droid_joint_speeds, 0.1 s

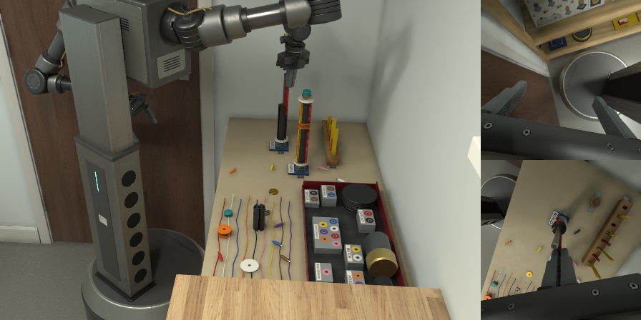R joints 118 57 -125 123 -68 8 -103, 429 -366 1049, 2 8 -100, 97 -23 0, 3. L joints -29 28 -68 136 55 -60 106, 133 106 808, 30 -34 -89, -95 -18 -25, 110. Torso joints 821. Base. Camera -1005 -1365 1814, 64 55 -53, 66 -76 1

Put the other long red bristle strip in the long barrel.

[-0.56, -0.04, -0.06, -0.20, 0.35, -0.42, -0.51, 1.00, -0.01, 0.02, -0.01, 0.00, -0.01, 0.02, 0.02, 0.00, 0.000, 0.000, 0.000, 0.00]
